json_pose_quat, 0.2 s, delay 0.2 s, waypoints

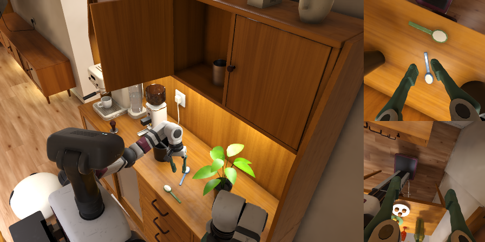R 272 -287 373, 0 0 -100, 0 -100 0, 100. L 538 226 97, -3 -22 -98, -61 78 -15, 30. Camera -65 -534 1148, 50 61 -62, 78 -63 0
{"right": {"position": [0.272, -0.287, 0.373], "rotation": [0.001, 1.000, 0.000, 0.000], "gripper": 0.100}, "left": {"position": [0.538, 0.226, 0.097], "rotation": [0.049, 0.318, -0.942, 0.099], "gripper": 0.030}}

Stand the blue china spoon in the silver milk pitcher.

{"right": {"position": [0.271, -0.287, 0.373], "rotation": [0.000, 1.000, 0.000, 0.000]}, "left": {"position": [0.537, 0.212, 0.050], "rotation": [0.100, 0.330, -0.938, 0.034]}}
